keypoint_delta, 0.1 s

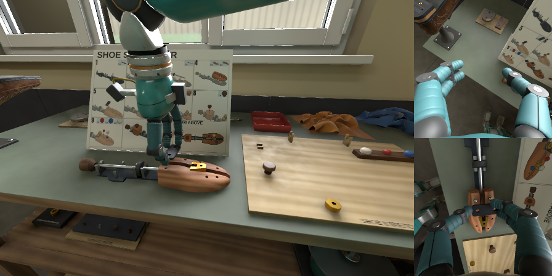R -78 171 280, 2 99 16, 10 -16 98, 37, tips 0 -27 145, 12 21 145, -12 33 148. L -395 -6 263, -23 79 58, 93 0 37, 69, tips 0 44 145, 12 -43 147, -12 -43 147. Base. Head -7 28. Camera 253, 0 46 89, 100 0 0

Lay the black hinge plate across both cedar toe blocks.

R487501496516497521510499492t500509498i500500501m500485497 L500500500505500502497500498i500500500m500500500 E500500
